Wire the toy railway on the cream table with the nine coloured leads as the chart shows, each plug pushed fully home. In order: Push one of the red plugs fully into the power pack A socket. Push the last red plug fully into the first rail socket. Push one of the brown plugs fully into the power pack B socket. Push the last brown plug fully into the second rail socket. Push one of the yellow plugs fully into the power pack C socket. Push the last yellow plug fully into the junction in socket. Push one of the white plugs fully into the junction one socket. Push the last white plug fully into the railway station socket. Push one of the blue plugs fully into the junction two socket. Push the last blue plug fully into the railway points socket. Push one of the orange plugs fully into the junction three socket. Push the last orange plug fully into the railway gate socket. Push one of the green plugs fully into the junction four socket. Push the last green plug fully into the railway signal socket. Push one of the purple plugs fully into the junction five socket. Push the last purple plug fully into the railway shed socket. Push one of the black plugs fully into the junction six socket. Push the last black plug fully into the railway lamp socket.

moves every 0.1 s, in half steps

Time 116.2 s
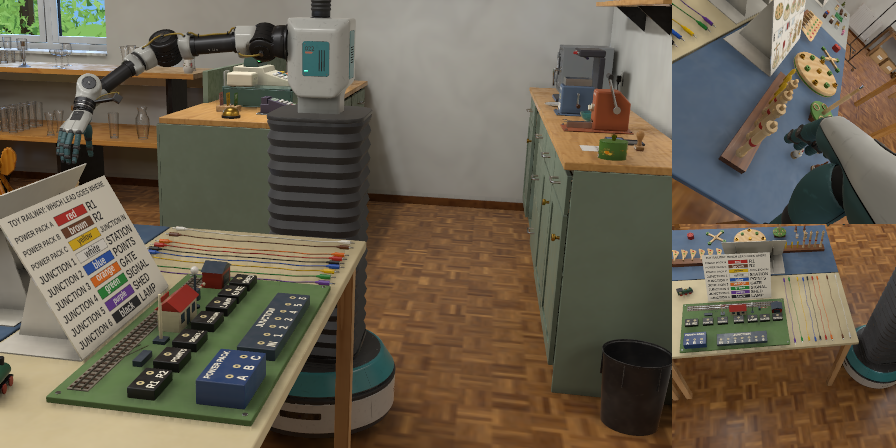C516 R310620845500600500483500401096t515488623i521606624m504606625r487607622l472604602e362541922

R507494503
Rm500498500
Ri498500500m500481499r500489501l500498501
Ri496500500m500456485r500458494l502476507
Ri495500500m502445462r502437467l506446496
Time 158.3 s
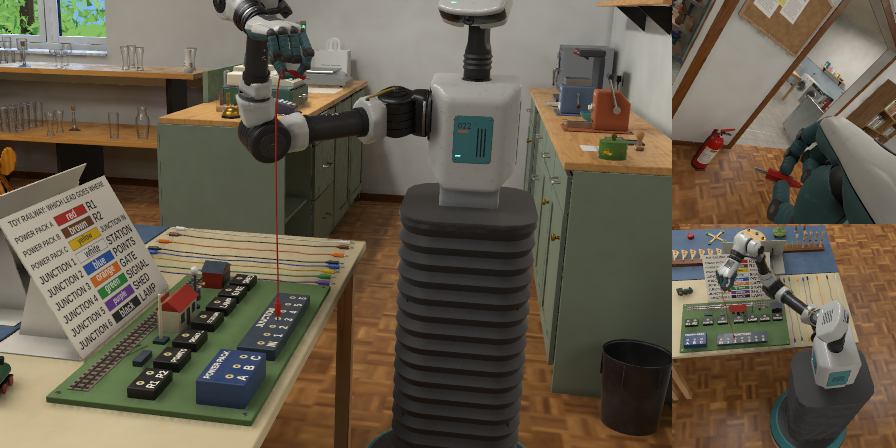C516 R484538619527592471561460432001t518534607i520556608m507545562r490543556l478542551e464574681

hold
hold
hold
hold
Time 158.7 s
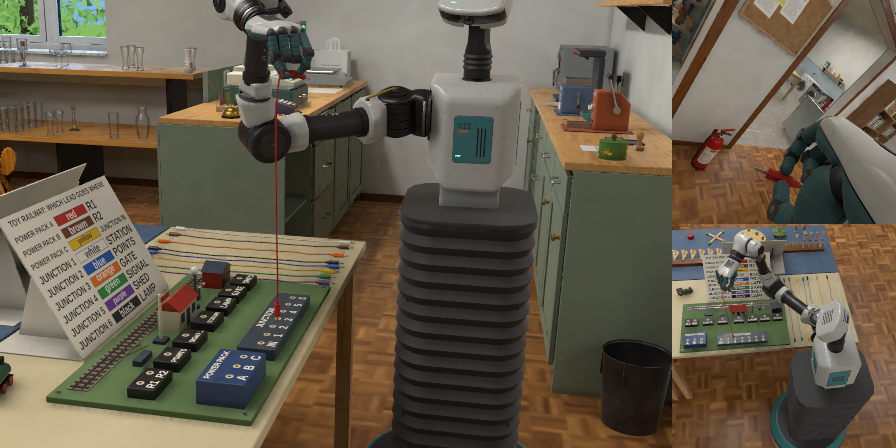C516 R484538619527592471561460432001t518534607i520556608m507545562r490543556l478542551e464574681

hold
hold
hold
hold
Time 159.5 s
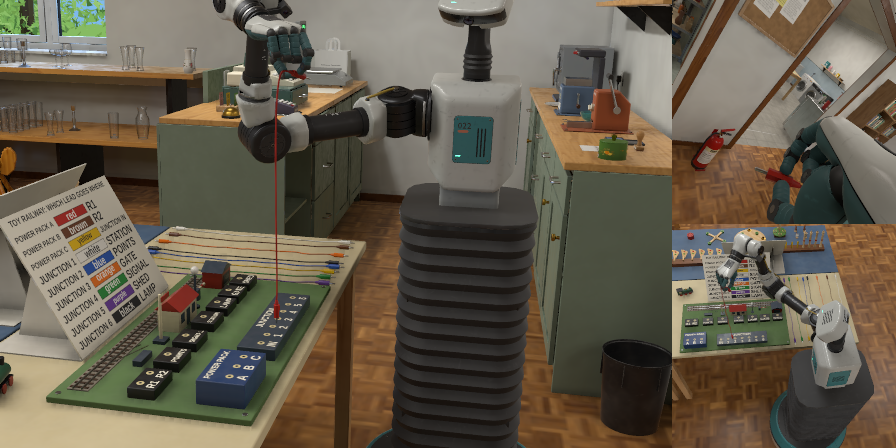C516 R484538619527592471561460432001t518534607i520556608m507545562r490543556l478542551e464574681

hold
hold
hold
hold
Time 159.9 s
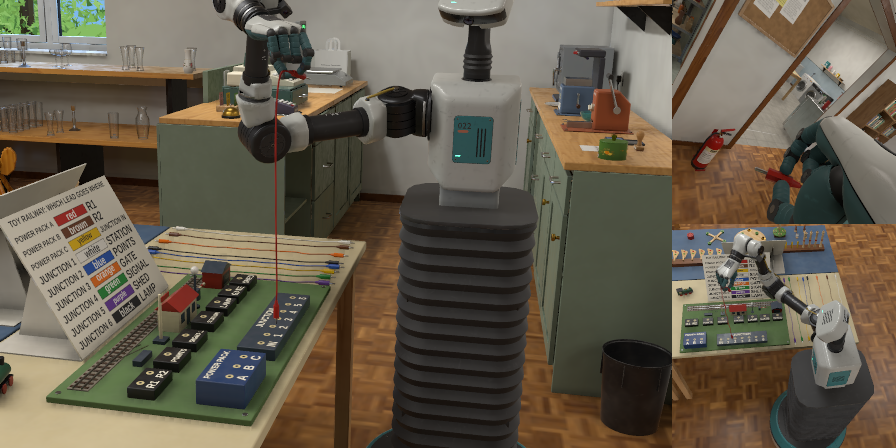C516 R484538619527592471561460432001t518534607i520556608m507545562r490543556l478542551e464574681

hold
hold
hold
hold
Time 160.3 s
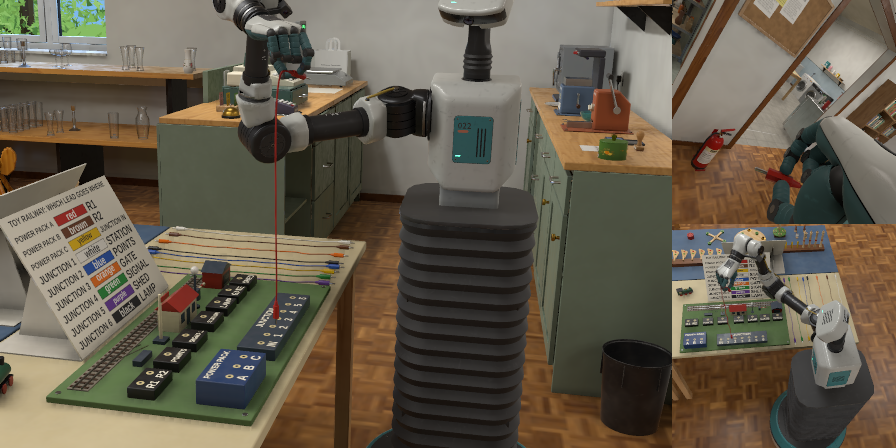C516 R484538619527592471561460432001t518534607i520556608m507545562r490543556l478542551e464574681

hold
R490514503498504506500
R477534500497508514500
R464556493495512524500
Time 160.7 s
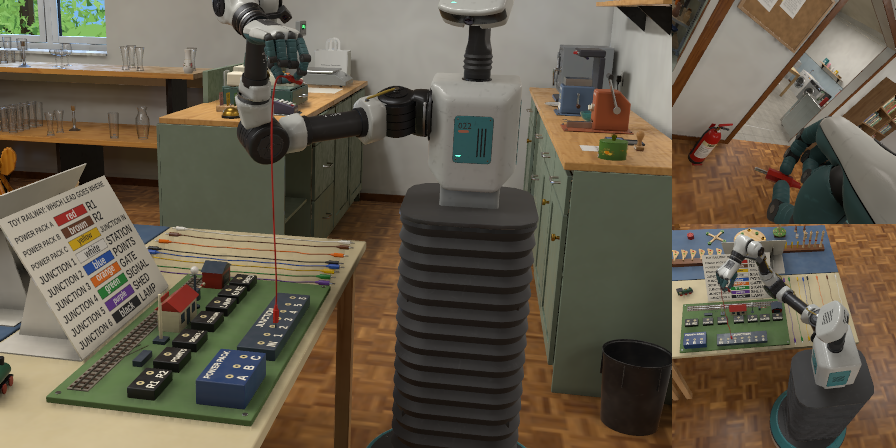C516 R481542619523593470561462430001t518534607i520556608m507545562r490543556l478542551e463576685

R462568483493514529500
R465576474491514533500
R467578468491516535500
R471578465491516535500t502508496i500493496
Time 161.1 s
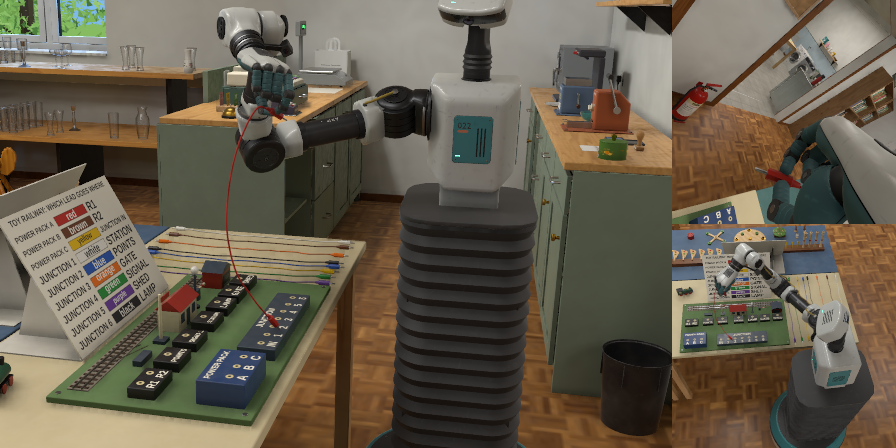C516 R472558613499593464561472426001t518534607i520556608m507545562r490543556l478542551e460582694

R471576463491514535500t502510495i501491495
R471576463491514535500t502511494i502490494
R470580461491514535500t502513493i503488492
R472582455491516535500t501515492i500486490
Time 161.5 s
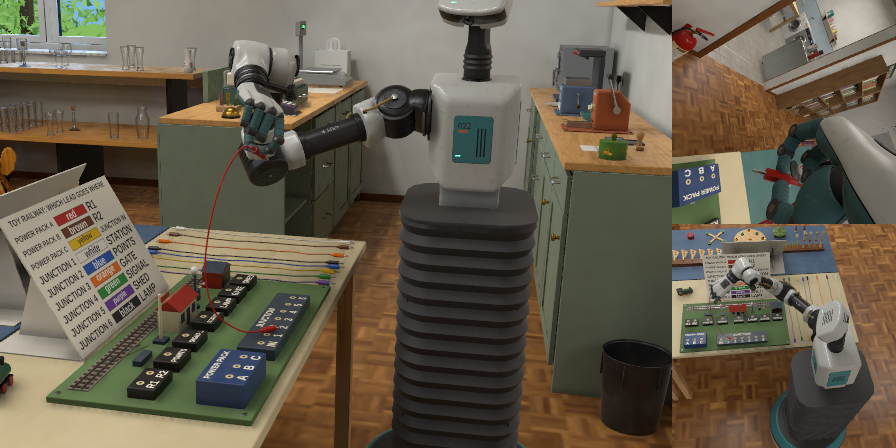C516 R464574605473587459559482421001t519535606i523555608m507545562r490543556l478542551e462592698

R475584448491514535500t502516491i499485489
R480584436491514533500t502516491
R484580430492514531500
R491578424492512527500
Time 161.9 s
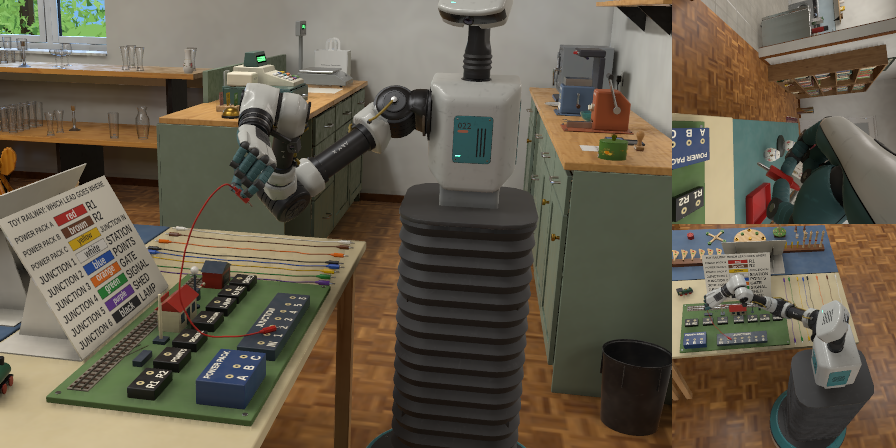C516 R458591593450576458554490417000t519535606i519555608m507545562r490543556l478542551e477611687

R494576421493510525500
R496574417495510524500
R496572417495512524500
R496572415493510525500
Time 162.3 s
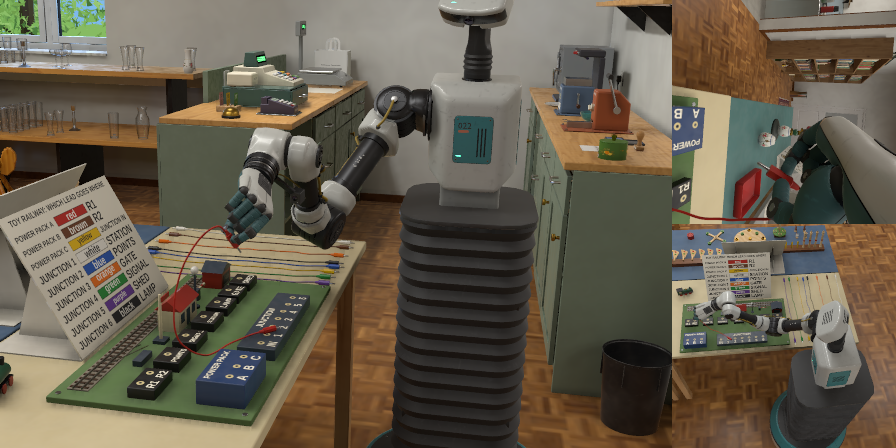C516 R456607576436565460549495413000t519535606i519555608m507545562r490543556l478542551e497622674

R498572416493510525500
R498570416493510523500
R498574416493510523500
R502580423494508521500
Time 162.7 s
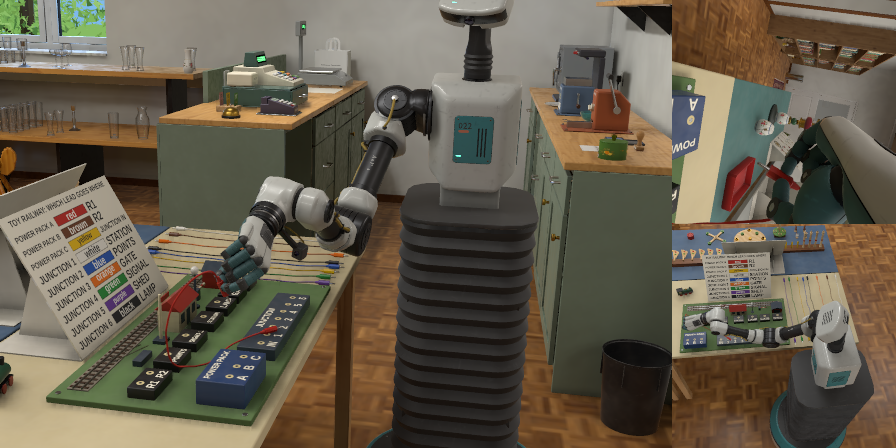C516 R454622559424552462544499410000t519536606i519555608m507545562r490543556l478542551e511622665

R509584437494506517500
R518584460
R522582481496500505500
R517564494
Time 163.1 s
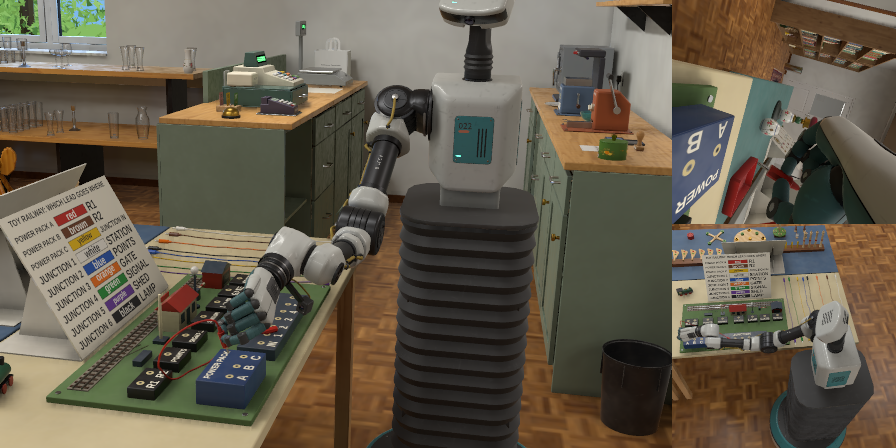C516 R456640550418545463541500409000t519536606i519556608m507545562r490543556l478542551e517621661

R511548500500500500500t501511495i503488492
R506526500t500507497i502492495r500500499
Rt500506497
hold
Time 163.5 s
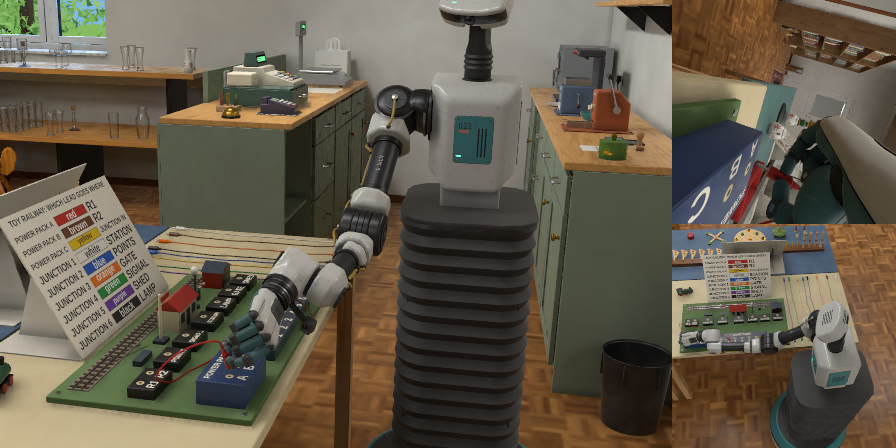C516 R457647550418545464541500409000t519535606i520556608m507545562r490543555l478542551e518621661

hold
hold
hold
R499494502
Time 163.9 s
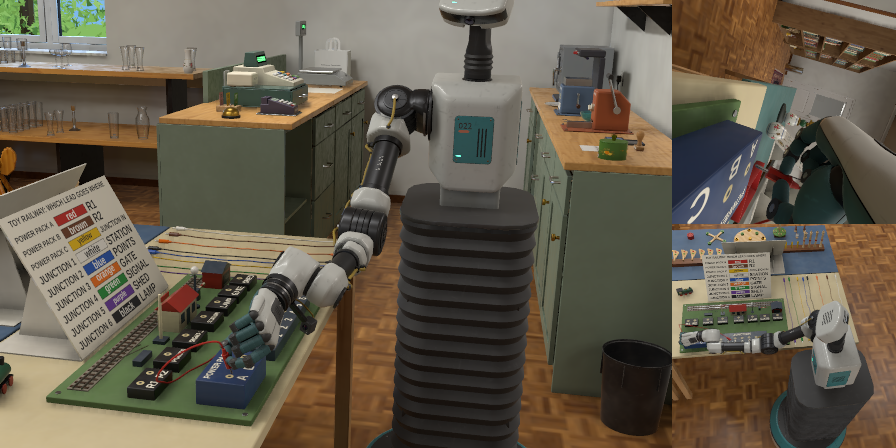C516 R457647550419545463541500409001t519535606i520555608m507545562r490543555l478542551e518621661

hold
hold
hold
hold
R497498503
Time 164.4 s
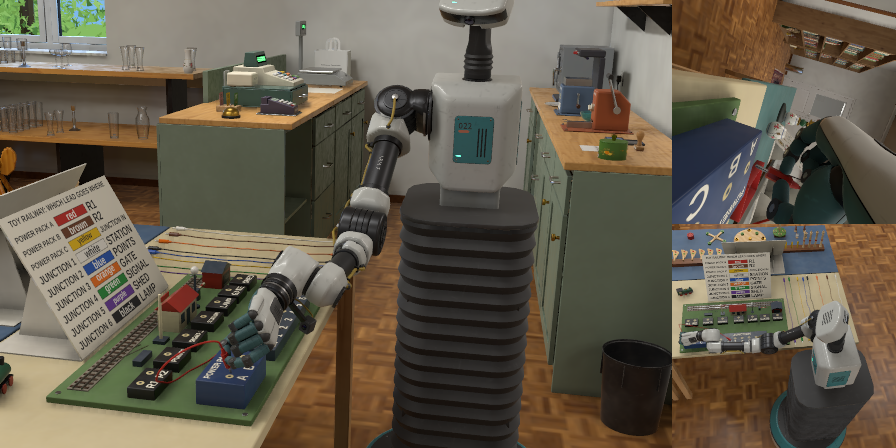C516 R457647550419545464541500409001t519535606i520555608m507545562r490543555l478542551e518621661

R492498505
R494498504
hold
R504500501
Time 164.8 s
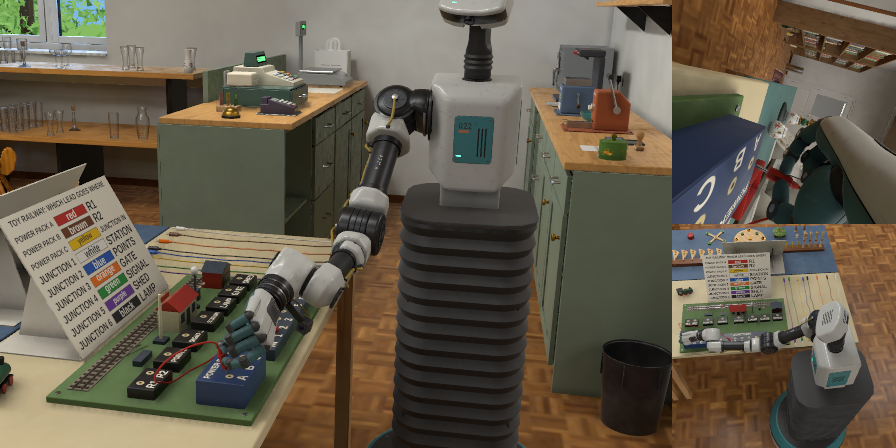C516 R455647550419545464541500409001t519535606i520555608m507545562r490543555l478542551e517621661

R504504501
R501506503
R501504503
hold
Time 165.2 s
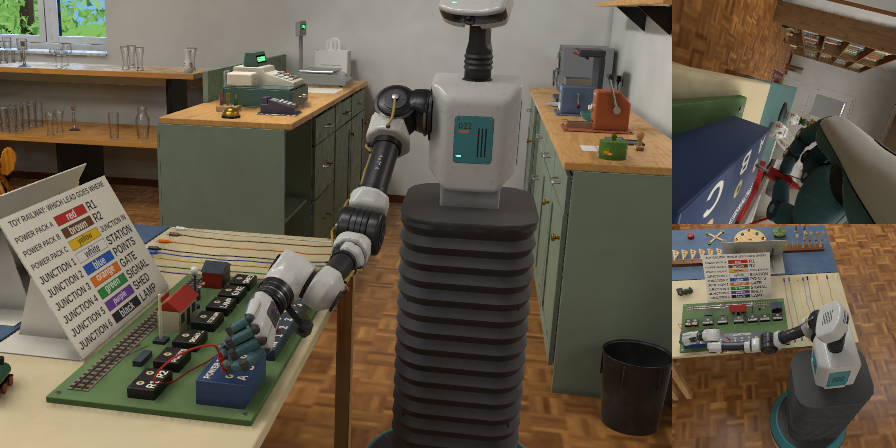C516 R455649550419545463541500409001t519535606i520556608m507545562r490543555l478542551e517621661

hold
Rt501507498
hold
hold
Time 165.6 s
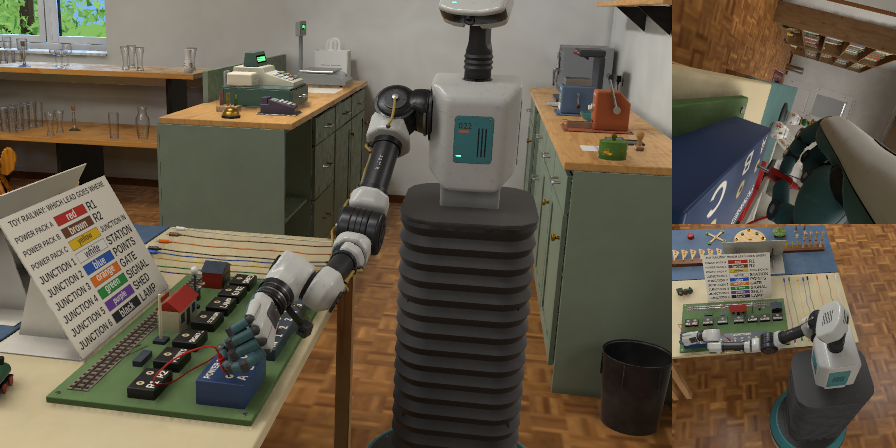C516 R455649550419545464541500409001t519535606i520555608m507545562r490543555l478542551e517621661

R502492501i500492494
R502490501
R500488500
hold
